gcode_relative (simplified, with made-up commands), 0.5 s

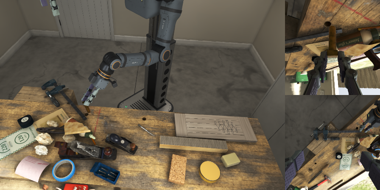R 606 32 459, 0 0 -100, 0 100 0, 106. L 628 236 108, 66 -9 -74, 19 98 5, 21. Camera 848 870 790, -47 -51 -72, -76 65 3

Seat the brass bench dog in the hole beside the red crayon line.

T2 G91 G1 X3.3 Y-5.4 Z-16.7 A-1.8 B-2.7 C1.6 S12.3
